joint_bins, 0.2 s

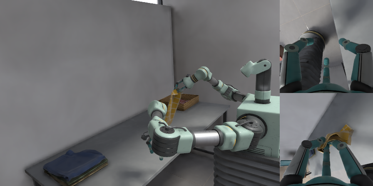R joints 82 48 -45 108 -153 104 3, 628 -261 1122, 81 18 -56, -55 -11 -83, 0, tips 0 -11 148, 4 4 148, -6 3 148. L joints 105 59 -94 116 -118 116 28, 427 301 936, 0 0 -100, 98 18 0, 76, tips 0 46 147, 40 -23 147, -41 -23 147. Torso joints 268. Base. Camera -118 1079 1492, 62 -75 -24, -78 -62 -8

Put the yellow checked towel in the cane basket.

158 124 107 113 135 141 127 99 128 128 128 128 128 128 128 128 128 126 128 130 128 127 129 128 137 128 128 128 128 128 128 128 128 128 129 128 128 128
